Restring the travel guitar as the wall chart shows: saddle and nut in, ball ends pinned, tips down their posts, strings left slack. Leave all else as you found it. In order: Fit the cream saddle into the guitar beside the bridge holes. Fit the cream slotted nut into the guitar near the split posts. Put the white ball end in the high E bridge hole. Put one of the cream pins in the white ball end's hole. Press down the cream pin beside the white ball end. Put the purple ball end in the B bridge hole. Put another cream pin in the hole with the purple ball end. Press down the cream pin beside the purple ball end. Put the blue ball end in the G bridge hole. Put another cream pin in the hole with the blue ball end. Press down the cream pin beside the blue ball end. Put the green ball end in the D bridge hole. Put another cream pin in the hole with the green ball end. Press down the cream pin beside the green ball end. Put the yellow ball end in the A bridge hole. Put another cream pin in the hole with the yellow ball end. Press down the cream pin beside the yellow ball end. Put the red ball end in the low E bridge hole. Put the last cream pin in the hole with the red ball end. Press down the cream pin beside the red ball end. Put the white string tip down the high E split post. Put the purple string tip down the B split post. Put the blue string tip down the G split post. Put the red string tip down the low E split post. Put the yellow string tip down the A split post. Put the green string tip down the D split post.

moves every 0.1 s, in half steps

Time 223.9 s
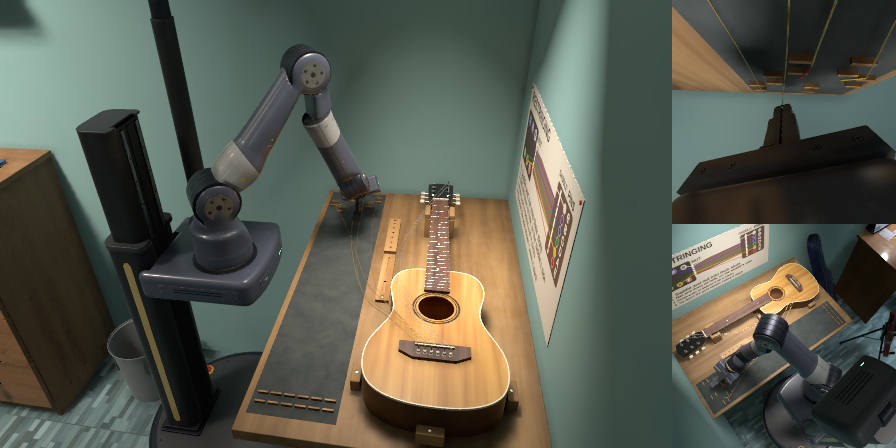C532 R516693597515556582404529497001e480580538

R546486490490458469500
R543484492490458469500
R543484492489458468500
R545484494487458466500
R545484494487460466500
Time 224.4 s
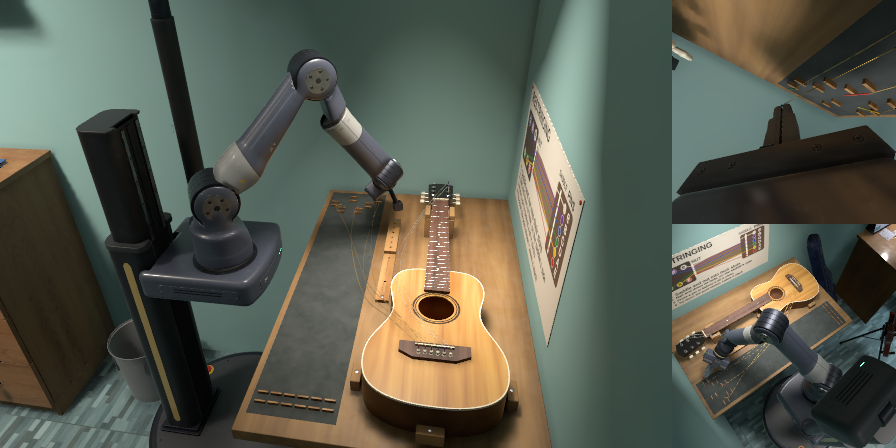C532 R528689595501562579423551461001e483582534

R543482495486460465500
R542482494483462464500
R540482495483464464500
R539482496483464464500
R539482496483464464500
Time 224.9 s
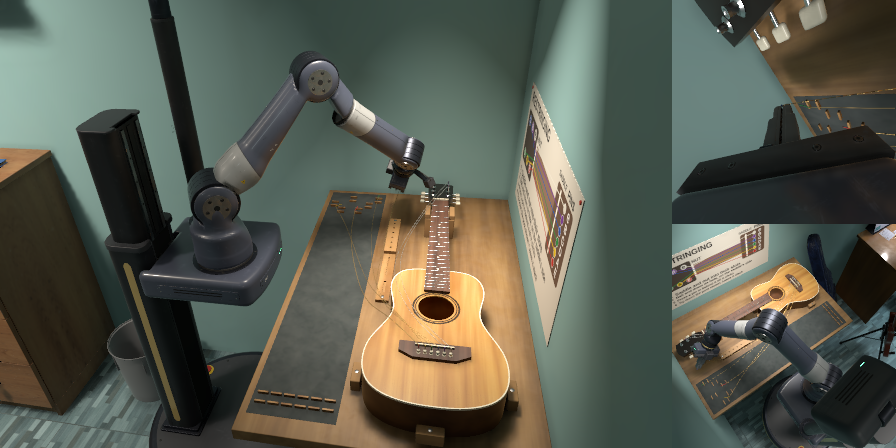C532 R541685594496575566468562429001e484583535

R537482495482466463500
R536482496479468463500
R534482497479468463500
R534482497479468463500
R536482496478470461500
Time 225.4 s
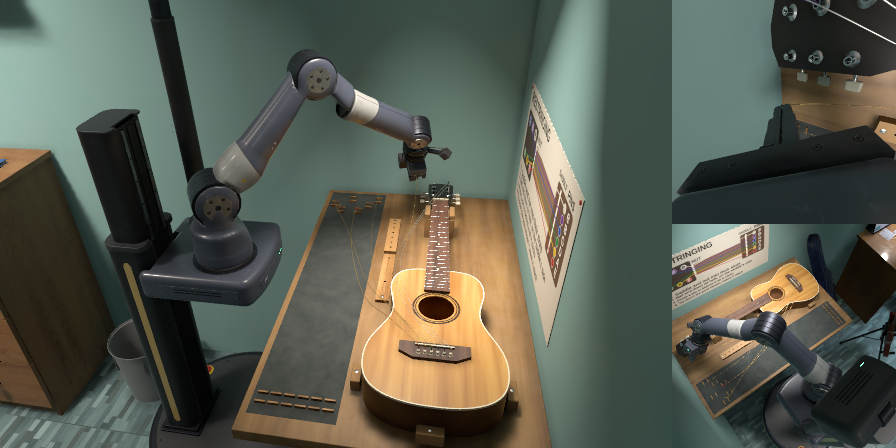C532 R551681594504585553509552415001e482583538

R533484496476472462500
R533484496475472464500
R531484497473474462500
R531486497473474462500
R530486495473474462500
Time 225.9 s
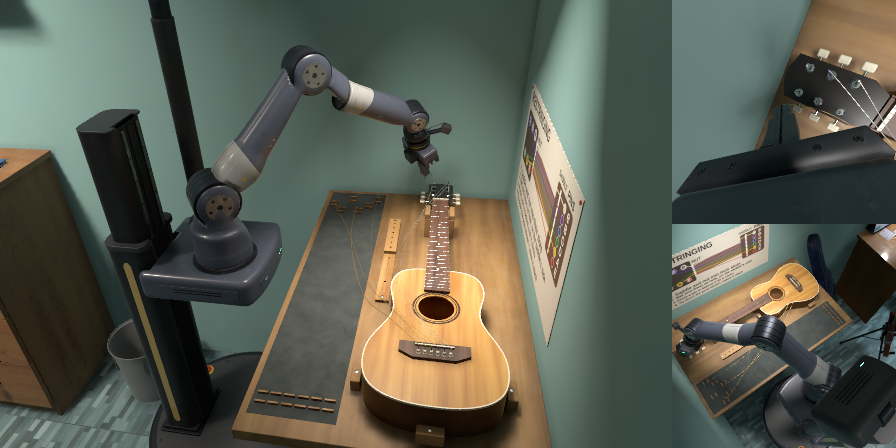C532 R561677593526591533549517415001e479581541

R533488496473476462500
R538492492478482471500
R542498491483488480500
R545506488493494488500
R538510489498498494500
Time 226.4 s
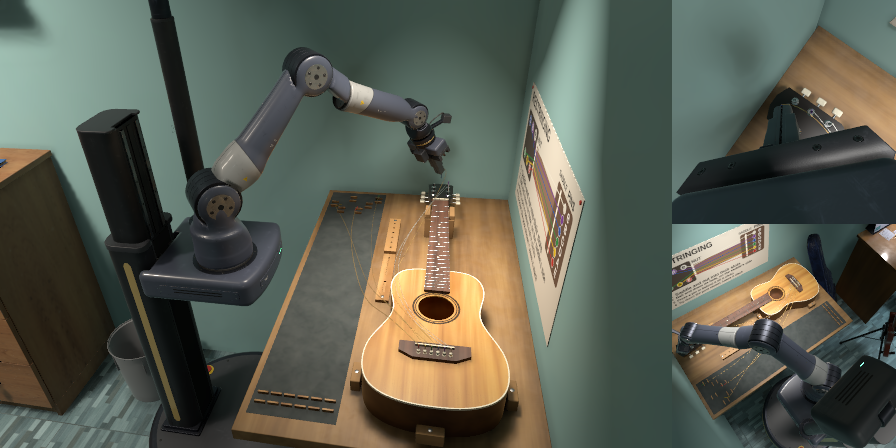C532 R571675592542588523563490423001e481584544

R525510489
R512504495
R503502497
hold
hold
